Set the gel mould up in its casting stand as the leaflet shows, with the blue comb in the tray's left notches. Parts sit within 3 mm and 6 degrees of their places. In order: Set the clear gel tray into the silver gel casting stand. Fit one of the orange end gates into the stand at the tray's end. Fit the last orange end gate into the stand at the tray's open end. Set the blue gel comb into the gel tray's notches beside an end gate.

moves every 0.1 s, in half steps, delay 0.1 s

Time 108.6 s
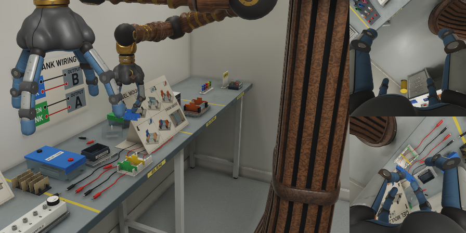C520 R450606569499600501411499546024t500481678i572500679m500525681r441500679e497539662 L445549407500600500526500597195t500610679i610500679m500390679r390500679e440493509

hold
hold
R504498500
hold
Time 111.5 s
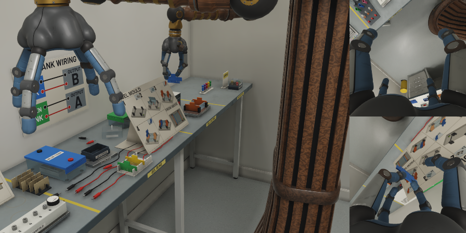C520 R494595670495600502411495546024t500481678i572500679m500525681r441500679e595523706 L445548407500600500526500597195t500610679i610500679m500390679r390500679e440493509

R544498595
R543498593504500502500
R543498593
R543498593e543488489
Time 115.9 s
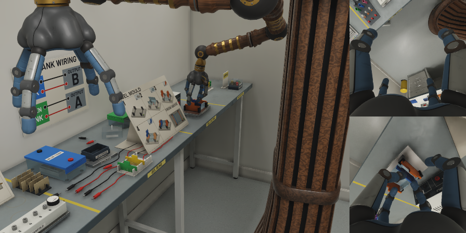C520 R523650734487599509412484545024t500481678i572500679m500525681r441500679e624546690 L445548407500600500526500597195t500610679i610500679m500390679r390500679e440494509

R499502497498500495500
R496504498496500494500t500499501m500494497
R496504500496500494500t500498501m500493497
R497504501496500494500t500497501
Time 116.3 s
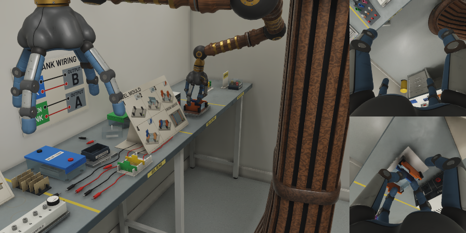C520 R522651734490599508412488545024t500481679i572500679m500524681r441500679e621546691 L445548407500600500526500597195t500610679i610500679m500390679r390500679e440494509

R496504500498500495500m500493497
R498504499t500503499m500493497
R499504497499500497500t500506498
hold
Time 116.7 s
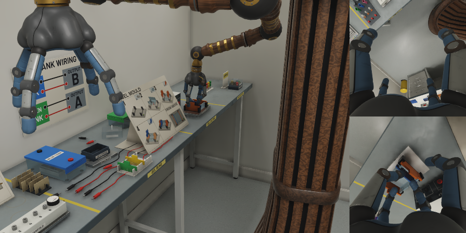C520 R521653735494600506411492546025t500477680i572500679m500521680r441500679e617546693 L445548408500600500526500597195t500610679i610500679m500390679r390500679e440494509

Rt500503499m500498499
Rt500505498m500496498
Rt500506497
Rt500497499m500503500
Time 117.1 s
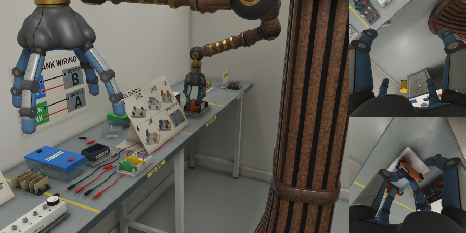C520 R521653734495600505411493546024t500479680i572500679m500523680r441500679e616546693 L445548408500600500526500597195t500610679i610500679m500390679r390500679e440494509

hold
Rm500503500
Rt500496499m500503500
Rt500495500
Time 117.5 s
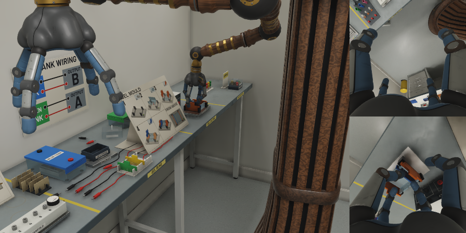C520 R521653734495600505411493546030t500476679i572500679m500526680r441500679e616546693 L445548408500600500526500597195t500610679i610500679m500390679r390500679e440494509

Rt500494501m500502500
Rt500496501m500503500
Rm500503500
hold
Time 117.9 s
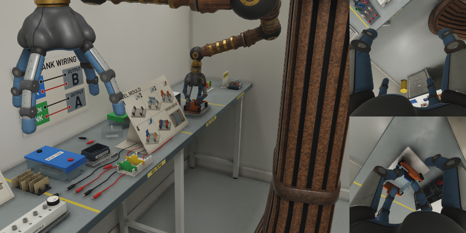C520 R521653734495600505411493546038t500470679i572500679m500528680r441500679e616546693 L445548407500600500526500597195t500610679i610500679m500390679r390500679e440494509

Rm500501499
hold
hold
R503486499
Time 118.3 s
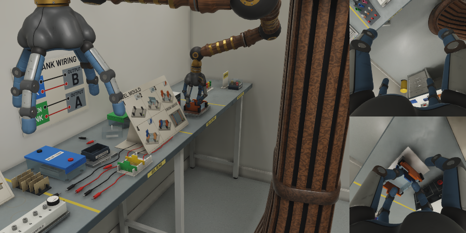C520 R521653734495600505411493546041t500470679i572500679m500530680r441500679e616546693 L445548407500600500526500597195t500610679i610500679m500390679r390500679e440494509

R503470499
R502454496
R500442496e509470509
R504422495e515456511
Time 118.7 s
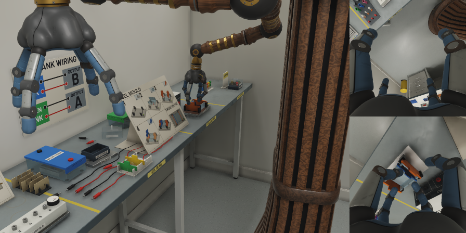C520 R521648734495600505411493546041t500470679i572500679m500530679r441500679e618544694 L445548408500600500526500597195t500610679i610500679m500390679r390500679e440494509

R510408493e520452509
R520404490e529454504
R526412486e532454502
R531436481e532462497
